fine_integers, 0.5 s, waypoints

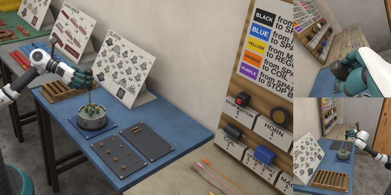R 530 -429 1142, 90 -20 -39, -20 -98 5, 25, tips 13 28 123, 21 66 126, 4 69 126, -12 66 122, -28 64 109. Base. Camera 63 -1514 1852, 48 67 -57, 84 -54 7
53042,-42872,114250,24900,-2056,16466,2468,1296,2764,12306,2135,6612,12554,409,6852,12593,-1239,6640,12183,-2757,6361,10910,0,0,0

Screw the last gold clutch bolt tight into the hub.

53086,-42945,114546,25507,-364,16875,1020,1675,5307,11535,2053,4938,11935,484,5668,12008,-1117,6054,11925,-2744,6415,10910,9,9,-2
